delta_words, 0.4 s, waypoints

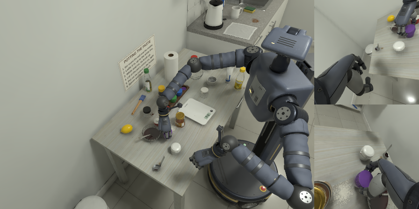R -15 1144 820, -1 98 21, 8 21 -98, 49, tips 15 13 124, 24 77 125, 6 78 125, -10 43 56, -22 42 51. L 144 1010 523, 0 100 0, 100 0 -1, 14, tips 17 -26 106, 18 -67 108, 7 -43 74, -10 -40 66, -21 -39 59. Base. Camera 1957, -5 73 68, 100 7 0

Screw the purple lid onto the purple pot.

R left 1 down 5 away 7 tipnear 4 close 14t505536491i498484497m500482494r500499501l501499501 L away 1 tipaway 0 open 1t500500500i500500499m500500500r500500500l500500500 B500500500
